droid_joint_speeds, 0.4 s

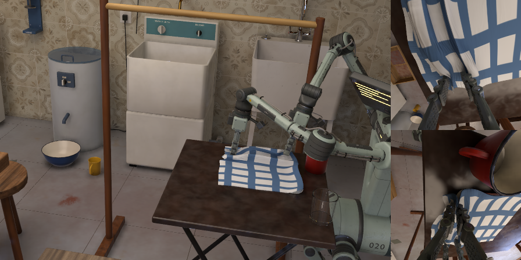R joints 144 5 -119 101 -48 52 -103, 470 119 820, 24 20 -95, 0 98 20, 4. L joints 104 28 -89 68 96 -96 41, 674 149 801, 10 -3 -99, 0 100 -3, 34. Torso joints 134. Camera 584 1843 1664, 13 -90 -42, -98 -17 6

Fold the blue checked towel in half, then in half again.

[0.00, 0.00, 0.00, 0.00, 0.00, 0.00, 0.00, 0.95, -0.02, 0.06, 0.05, 0.02, 0.03, 0.05, -0.02, 0.72, 0.000]
